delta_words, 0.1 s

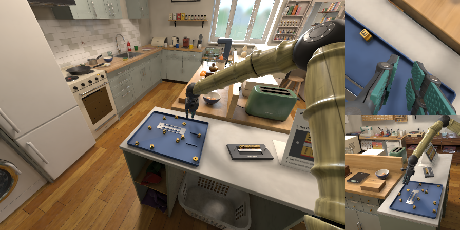R 121 538 756, 1 94 35, 100 -1 -1, 24. Base. Camera 1506, 0 59 81, 100 0 0

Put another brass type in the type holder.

R left 35 up 1 away 29 tipaway 4 cw 12 B500500500
